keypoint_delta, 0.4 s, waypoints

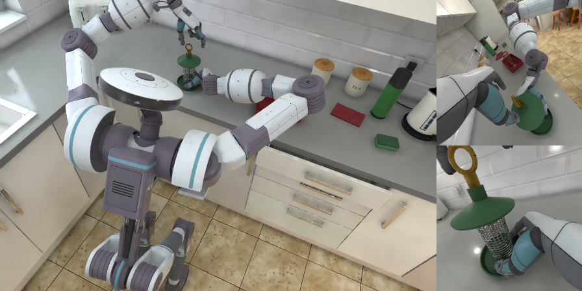R -69 1027 1289, -61 71 36, 47 -3 88, 43, tips 32 14 153, 27 100 155, 9 54 91. L -84 814 1312, 2 100 3, -95 1 31, 46, tips 23 -22 156, 19 -121 150, 9 -55 93. Camera 1958, 5 76 64, 100 -6 0

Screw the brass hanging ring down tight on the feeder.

R496522505500503489505507496t489500500i494502500m500500500 L497502503513502477489500523t499498499i501528502m500500500
